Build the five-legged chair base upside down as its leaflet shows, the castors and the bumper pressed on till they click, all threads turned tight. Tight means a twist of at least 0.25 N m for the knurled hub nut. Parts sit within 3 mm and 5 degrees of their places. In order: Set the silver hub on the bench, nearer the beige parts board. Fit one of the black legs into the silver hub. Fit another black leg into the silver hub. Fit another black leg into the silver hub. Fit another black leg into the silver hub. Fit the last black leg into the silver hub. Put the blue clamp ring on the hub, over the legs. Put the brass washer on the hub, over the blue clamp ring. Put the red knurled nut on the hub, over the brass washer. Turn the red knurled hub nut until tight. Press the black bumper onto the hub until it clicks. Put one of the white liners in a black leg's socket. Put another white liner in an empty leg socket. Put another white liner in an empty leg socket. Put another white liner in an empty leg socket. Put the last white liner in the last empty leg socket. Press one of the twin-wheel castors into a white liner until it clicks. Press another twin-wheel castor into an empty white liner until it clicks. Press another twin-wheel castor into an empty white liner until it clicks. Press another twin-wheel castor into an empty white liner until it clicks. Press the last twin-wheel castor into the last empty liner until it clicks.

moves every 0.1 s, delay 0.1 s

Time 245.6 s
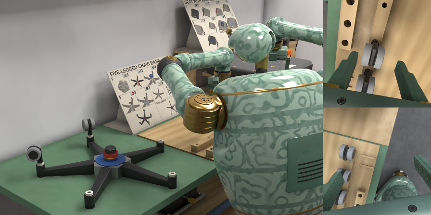C519 R621621722505597522598500478110e686583689 L567655697499600500423499564058e511599651

L500509499
hold
hold
hold
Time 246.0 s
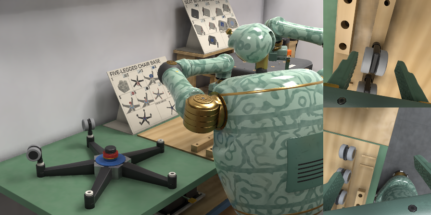C519 R621620721505597522598500478110e686583689 L567659697499600499423500564058e511601652

L503502503501501499500
L506505505
L505511503
L501517501
